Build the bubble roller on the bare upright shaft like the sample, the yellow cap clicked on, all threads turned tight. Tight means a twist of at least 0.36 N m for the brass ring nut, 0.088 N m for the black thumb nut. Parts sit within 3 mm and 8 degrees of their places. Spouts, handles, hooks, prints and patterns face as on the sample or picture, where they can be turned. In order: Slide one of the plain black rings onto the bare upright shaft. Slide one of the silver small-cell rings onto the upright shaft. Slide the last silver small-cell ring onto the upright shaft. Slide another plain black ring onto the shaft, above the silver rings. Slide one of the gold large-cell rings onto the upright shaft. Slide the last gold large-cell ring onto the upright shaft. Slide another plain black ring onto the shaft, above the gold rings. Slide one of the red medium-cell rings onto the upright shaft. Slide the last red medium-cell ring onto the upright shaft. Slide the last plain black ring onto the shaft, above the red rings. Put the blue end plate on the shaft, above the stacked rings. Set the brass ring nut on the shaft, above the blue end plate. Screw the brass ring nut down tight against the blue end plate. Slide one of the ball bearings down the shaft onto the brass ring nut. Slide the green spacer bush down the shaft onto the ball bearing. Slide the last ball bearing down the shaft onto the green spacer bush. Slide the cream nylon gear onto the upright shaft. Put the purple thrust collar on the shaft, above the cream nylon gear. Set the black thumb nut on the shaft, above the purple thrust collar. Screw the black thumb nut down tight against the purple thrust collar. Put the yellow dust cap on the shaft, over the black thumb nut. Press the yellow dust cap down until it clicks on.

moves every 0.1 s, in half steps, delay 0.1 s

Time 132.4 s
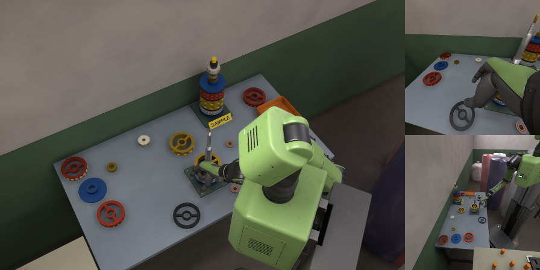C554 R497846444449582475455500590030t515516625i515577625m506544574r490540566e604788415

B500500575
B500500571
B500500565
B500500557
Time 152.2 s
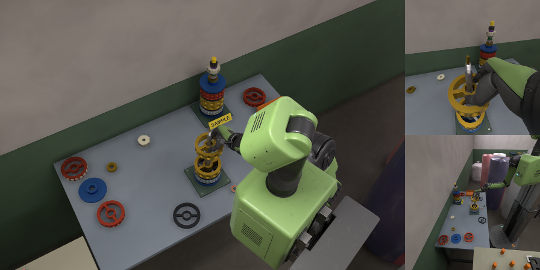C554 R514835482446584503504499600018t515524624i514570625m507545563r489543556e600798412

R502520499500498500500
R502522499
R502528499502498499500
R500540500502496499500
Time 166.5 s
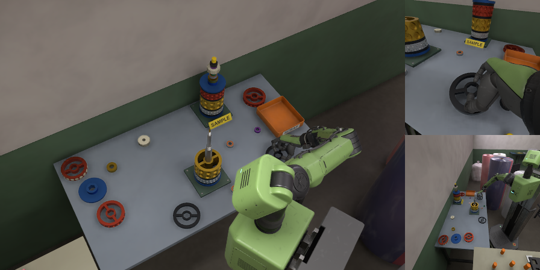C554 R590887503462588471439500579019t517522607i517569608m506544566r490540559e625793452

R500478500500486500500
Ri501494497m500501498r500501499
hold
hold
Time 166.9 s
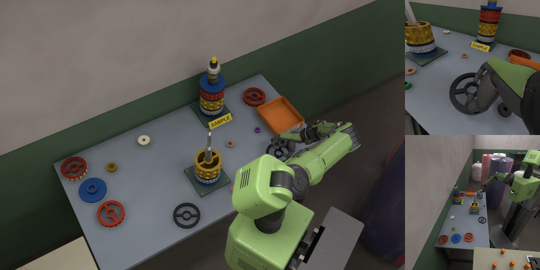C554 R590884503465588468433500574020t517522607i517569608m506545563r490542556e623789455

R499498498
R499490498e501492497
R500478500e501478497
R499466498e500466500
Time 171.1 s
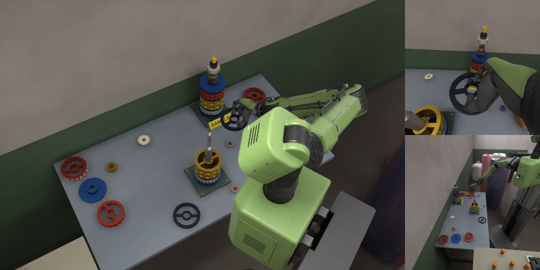C554 R537832511450586494481496598020t517522607i517569608m506545563r490542556e618748461

R451440491510522505500
R456438489510522505500
R461436484510522505500
R463434477509520508500
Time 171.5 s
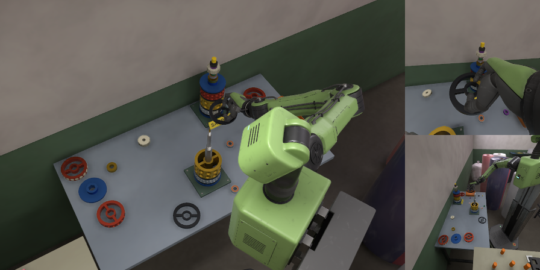C554 R526819510447584509499489599020t517522607i517569608m506545563r490542556e616750462

R468436468507520508500
R473440458506520506500
R476450447502516506500
R479462437497514505500
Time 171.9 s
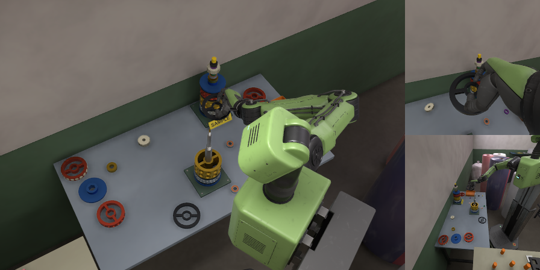C554 R519805504446581522515484598020t517522607i517569608m506545563r490542556e614757460

R481480430491514503500
R482496428485510501500
R483516438480508498500
R486536452480506496500
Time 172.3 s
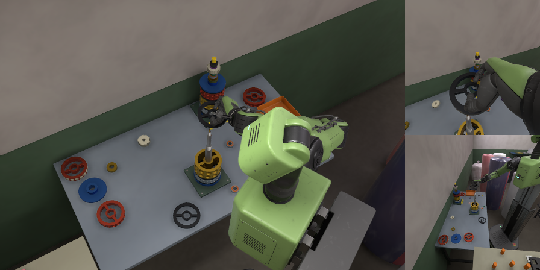C554 R515800489446581522525491596020t517522607i517569608m506545563r490542556e608778449

R491552473486496496500
R497562492495488497500
R502566499498482501500
R502566499501480502500
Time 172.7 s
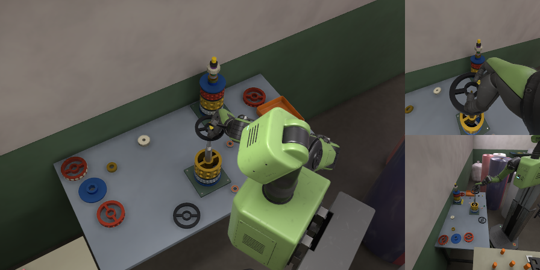C554 R513810483448584512523500597020t517522607i517569608m506545563r490542556e604789439

R500564500500482500500
R498562501500484500500
R498558501500486500500
R502550499500488500500
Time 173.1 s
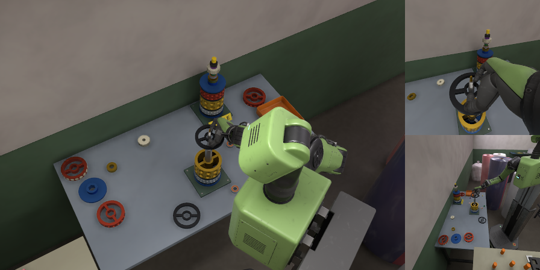C554 R513825483446584505509500600020t517522607i517569608m506545563r490542556e608789434

R502528499
hold
hold
R499498498
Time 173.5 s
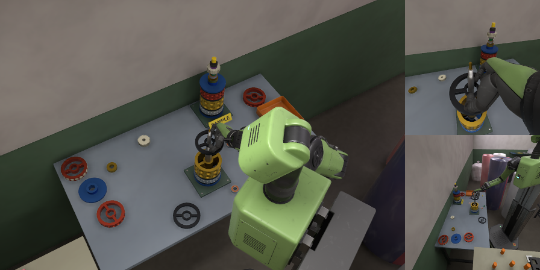C554 R513832483446584502504500600020t517522607i517569608m506545563r490542556e608790431

hold
hold
R499508498500498500500
R499518498500496500500
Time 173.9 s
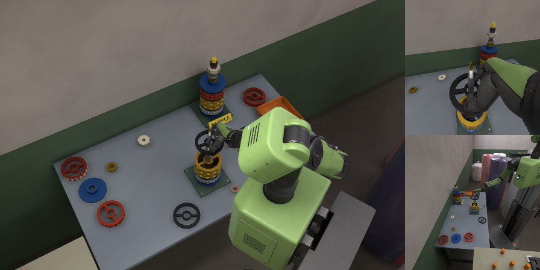C554 R513832482446584502504500600020t517522607i517569608m506545563r490542556e608790431

R499522498500496500500
R500522500500496500500
R500524500500496500500
R500526500
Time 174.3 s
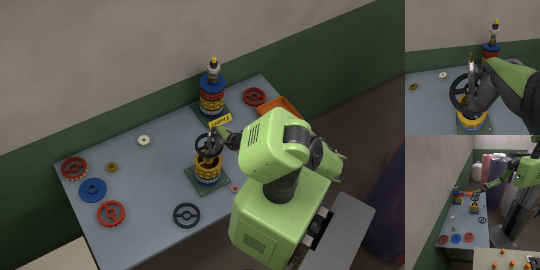C554 R513837482446584500500500600020t517522607i517569608m506545563r490542556e608791429

R500522500500498500500
R500520500500498500500
R500520500500498500500
R500520500500496500500
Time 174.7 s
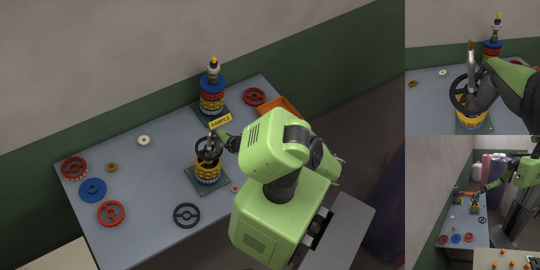C554 R513842482446584499499501600020t517522607i517569608m506545563r490542556e606793426

R500524500
R500532500500498500500
R500542500500496500500
R500548500500496500500
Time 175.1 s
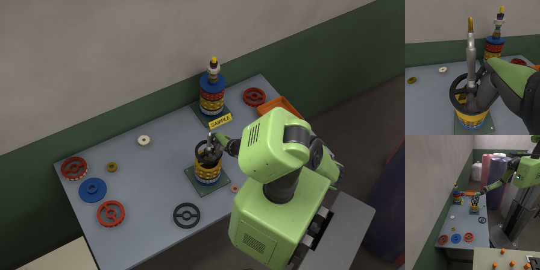C554 R513849482446584498496501600020t517522607i517569608m506545563r490542556e604795424

R500548500
R500540500500498500500
R500530500
R500522500500498500500
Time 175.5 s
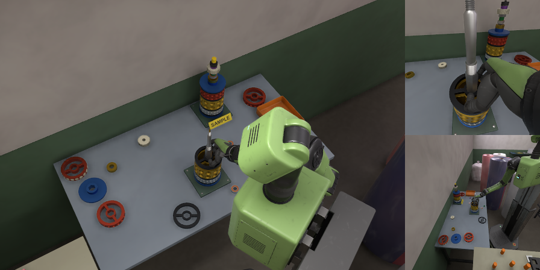C554 R513859482446584496494501600020t517522607i517569608m506545563r490542556e601798421

hold
hold
hold
R500500500t499502499i500497499
Rt500499500i500499500
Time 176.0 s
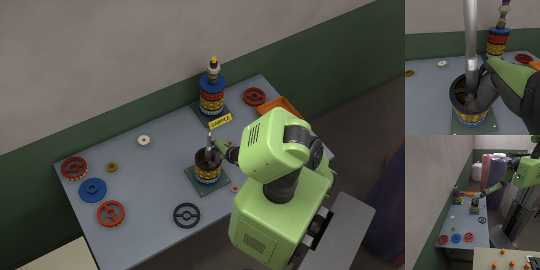C554 R513861482446584496494501600020t517522607i517569608m506545563r490542556e599799420

Rt500498500i500502500
Rt500497500i500503500
Rt499495500i499506500m500500502r500499501
Rt499497500m500499506r500499505
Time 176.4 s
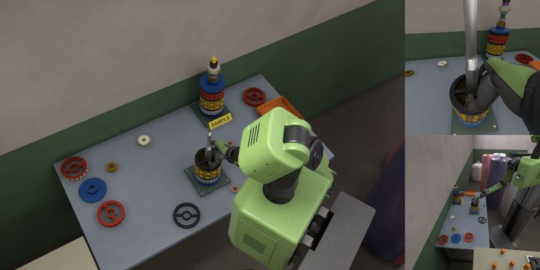C554 R513861482446584496494500600023t517520607i517572608m506545563r490542556e599799420

Rt500499499r500499505
Rm500500506r500499506
R502492499m500500506r500499505
R504476501500502500500
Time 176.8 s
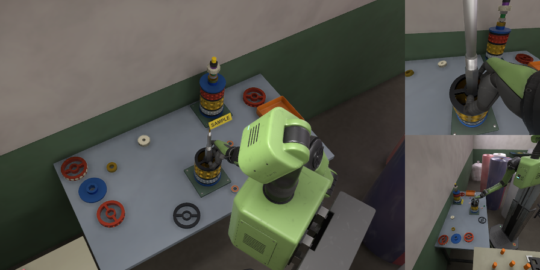C554 R513861482446584496494501600027t516518606i516575608m506544570r490540563e599799420

R517466501r500500502
R536464501
R549472502
R554484503500496500500
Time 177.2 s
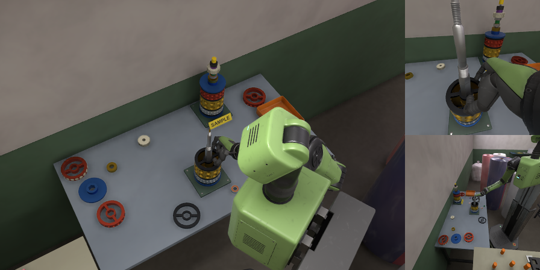C554 R518854483446584497495500600027t517518606i516575608m506544574r490540566e606794423

R541492503
R517496501500498500500
R502500499
hold
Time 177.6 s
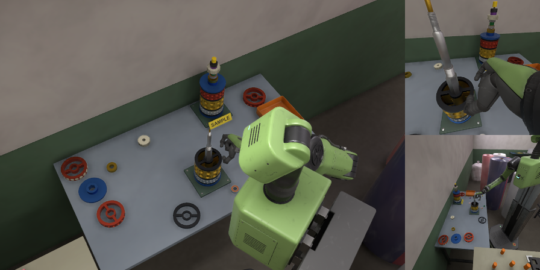C554 R525852483446584495492501600027t517518606i516575608m506544574r490540566e614786428

hold
hold
hold
Rt500499504i499503505
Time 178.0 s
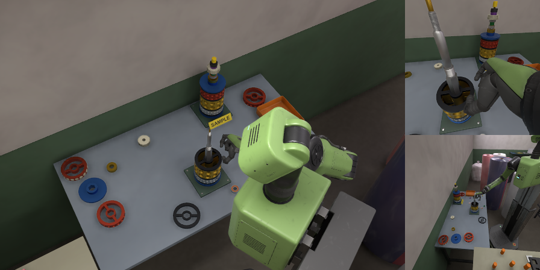C554 R525852483446584495492501600027t517518606i516575608m506544574r490540566e614786428

Rt503492512i498513514
Rt500482516i499523515
Rt498474512i500524508
Rt499480504
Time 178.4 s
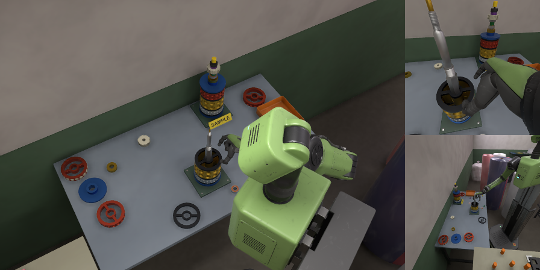C554 R525852483446584495492501600051t518504622i514596624m506544574r490540566e614787428

Rt499490500
Rt499496499
hold
R504498501t499508501i500497501
R522496509501494504500t499517501i500489501
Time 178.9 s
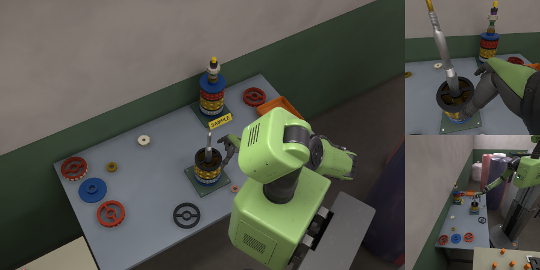C554 R525852483446584495492501600071t515488623i515605624m506544574r490540566e614787428

R545494521502486506500t500515501i500487501
R568490534500478506500t500512500i500487500
R582486544498470507500t500513500i500488500
R585484547493468504500t500507500i500487500
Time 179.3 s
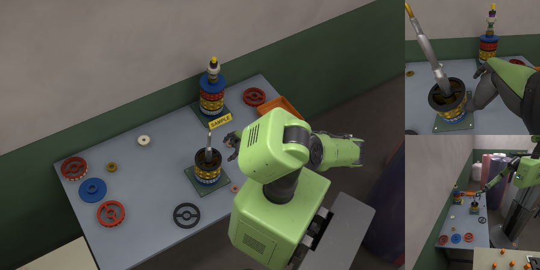C554 R534851487444582491483499598047t515506624i515591625m506544574r490540566e621775436

R584480548491468503500t500506500i500494500
R583476546491468503500t500503500i500495500
R584470542492470503500t500503500
R584464537492472503500t500501500
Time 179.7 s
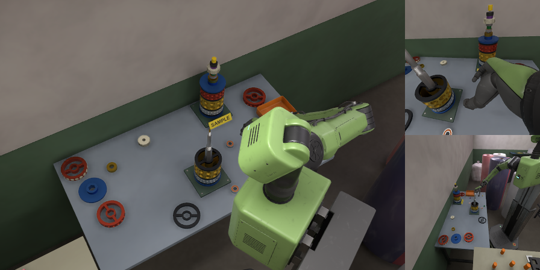C554 R553846497446580472459504591032t515515624i515580625m506544574r490540566e623755452

R583458533492474501500t500502500i500496500
R582456530494476500500t501500500i501500500
R580452524496478501500t500499500i500501500
R580448519498480501500t500499500
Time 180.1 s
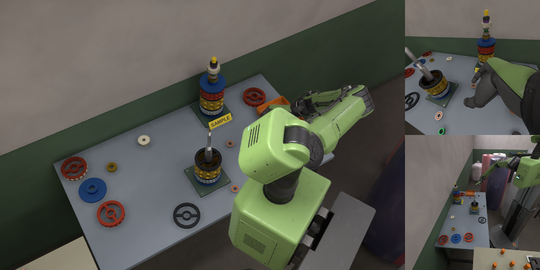C554 R572838505453578458442508581028t515517624i515576625m506544574r490540566e620746459

R577446516497482499500
R563452511497486499500
R544464506499490498500
R522482501
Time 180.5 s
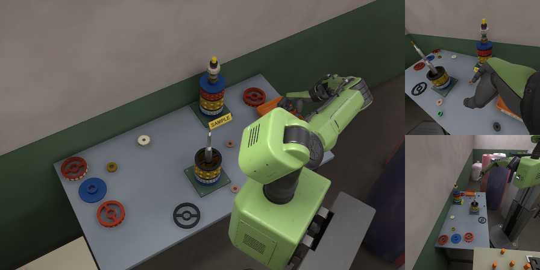C554 R589827508459577451432510573030t515516624i515578625m506544574r490540566e619742462

R504494499500498500500
R499498498
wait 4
R497500499
hold
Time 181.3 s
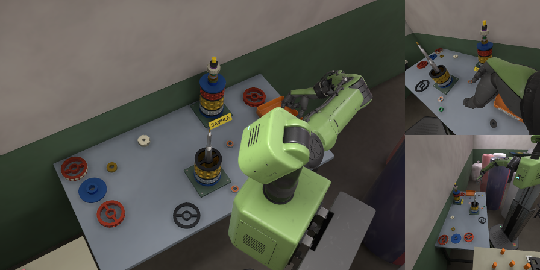C554 R592824509460577450430510571030t515516624i515578625m506544574r490540566e618742462

hold
hold
B500500502
B500500507
B500500516
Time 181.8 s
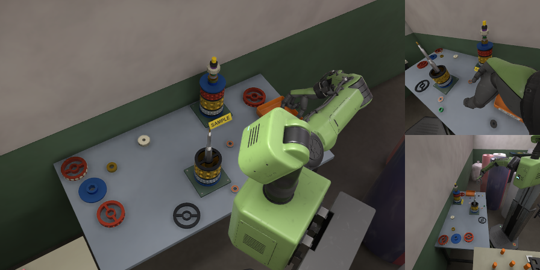C554 R592824509460577450430510571030t515516624i515578625m506544574r490540566e618742462

B500500525
B500500533
R496500499 B500500541
B500500548
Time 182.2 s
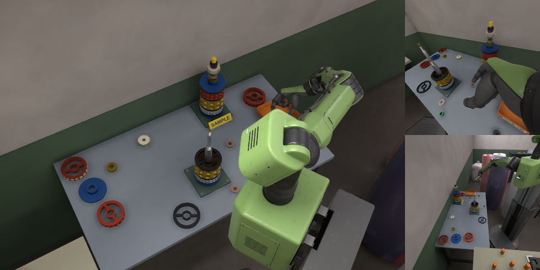C554 R581824511464577448425510566030t515516624i515578625m506544574r490540566e611742467

B500500554
B500500559
R497498499 B500500565
B500500570
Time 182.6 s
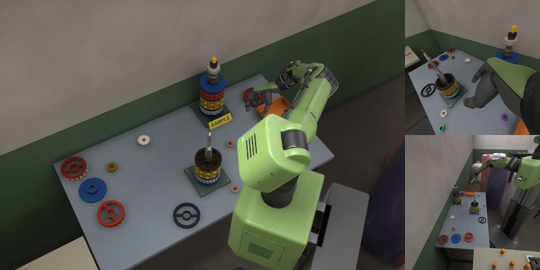C554 R555825514473577442416510553030t515516624i515578625m506544574r490540566e592742475

B500500574
B500500577
B500500580
R499500498 B500500581
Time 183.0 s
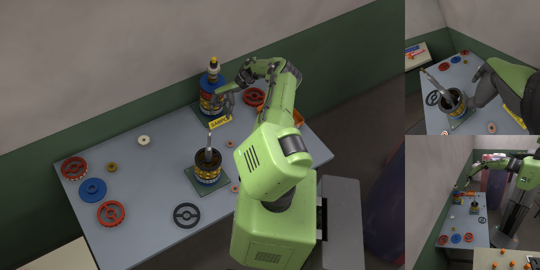C554 R520824510487577438406510533030t515516624i515578625m506544574r490540566e564741481

B500500582
B500500582
B500500581
B500500578
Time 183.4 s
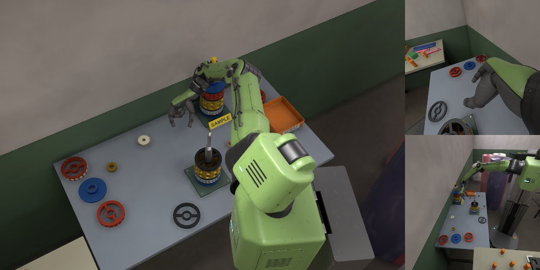C554 R482825497502577436401510508030t515516624i515578625m506544574r490540566e533741480

B500500575
B500500571
B500500567
B500500561
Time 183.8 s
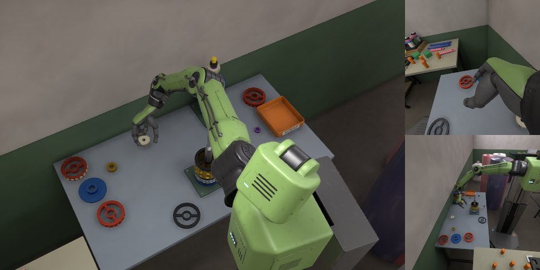C554 R451825477517577439402510485030t515516624i515578625m506544574r490540566e504741472

B500500556
R503498501 B500500550
B500500543
B500500535
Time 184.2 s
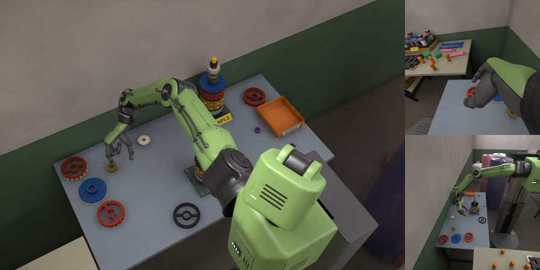C554 R432824458528577443406510468030t515516624i515578625m506544574r490540566e485741462

B500500527
R503500501 B500500519
B500500511
hold
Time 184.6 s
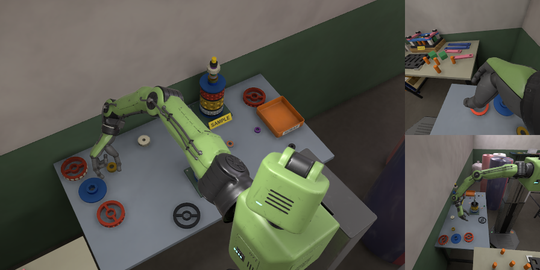C554 R423824447533577445409510460030t515516624i515578625m506544574r490540566e476742455

hold
hold
hold
R500500500
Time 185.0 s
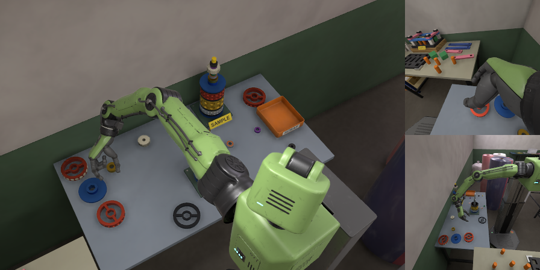C554 R423824446533577445409510460030t515516624i515578625m506544574r490540566e475742455

hold
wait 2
R500504500
R500514500e500514500
R500526500e500526500
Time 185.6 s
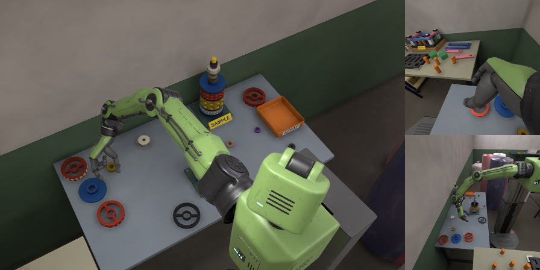C554 R423825446533577446409510460030t515516624i515578625m506544574r490540566e475742455

R500536500e500536500
R500546500e502542499
R500554500e503546501
R500552500e503546501
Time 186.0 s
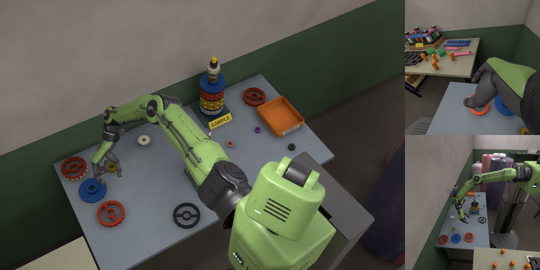C554 R423834446532578446409510460030t515516624i515578625m506544574r490540566e476750455

R498548501e502544499
R498546501e500544500
R498546501e500544500
R498546501e500544500
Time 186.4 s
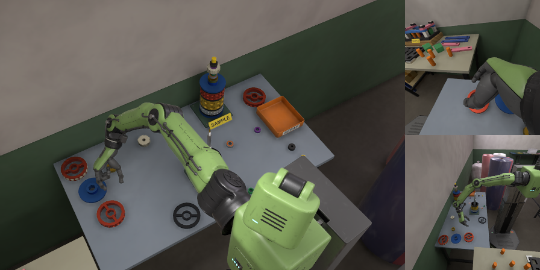C554 R423845446532578446409510461030t515516624i515578625m506544574r490540566e476760455

R498548501e500544500
R498546501e500544500
R498544501e500544500
R498544501e500542500
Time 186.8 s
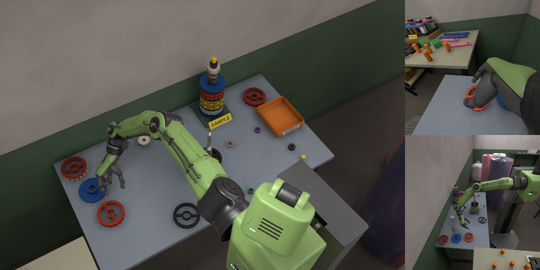C554 R423855446532578446409510461030t515516624i515578625m506544574r490540566e476770455

R498546501e500544500
R498546501e500544500
R498544501e500544500
R498536501e497542499
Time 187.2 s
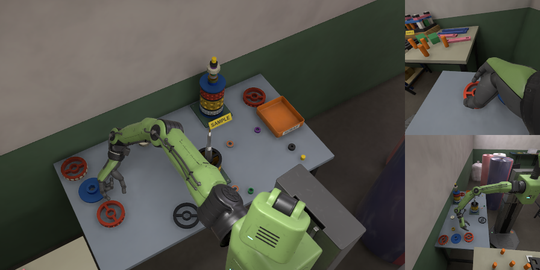C554 R423865446532578446409510460030t515516624i515578625m506544574r490540566e476780455

R498526501e497532499
R500514500e500516500
hold
hold
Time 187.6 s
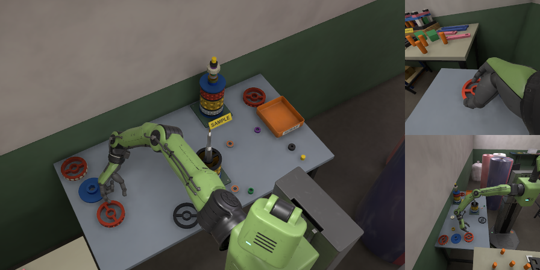C554 R423870446533577445409510460030t515516624i515578625m506544574r490540566e475787455

R502514499500508500500
R499532498501516502500
R497546499501524502500
R497552499503530501500
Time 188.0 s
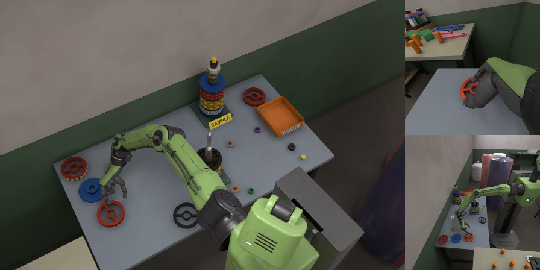C554 R422874446527578443406509467030t515516624i515578625m506544574r490540566e477788455

R495546497503526501500
R494534496501520502500
R496518495501510502500
R497506499
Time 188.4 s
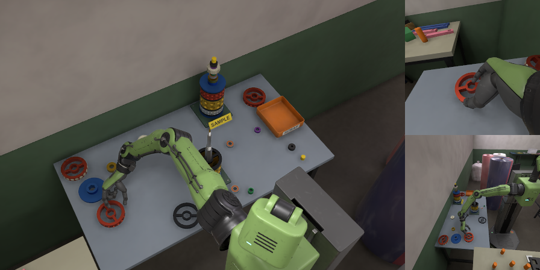C554 R421883445516578440402509485030t515516624i515578625m506544574r490540566e483794456

hold
hold
R484502491506500504500
R468506481510500511500
R470514479511502513500
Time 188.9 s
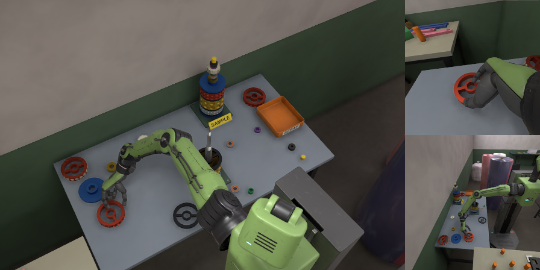C554 R420883445515580442401507485030t515516624i515578625m506544574r490540566e483795456

R478520486510504511500
R491522492506508506500
R499522496503510503500
R499520498501510502500
